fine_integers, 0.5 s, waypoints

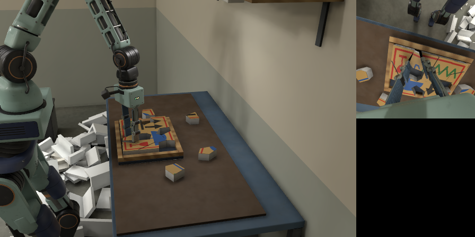R 384 -35 78, 1 -1 -100, -50 86 -1, 35. Base. Camera 320 -1149 683, 18 88 -44, 98 -20 1
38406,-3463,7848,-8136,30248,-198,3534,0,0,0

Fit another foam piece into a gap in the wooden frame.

38397,-3456,7719,-8051,30263,-197,5951,-4,-26,0
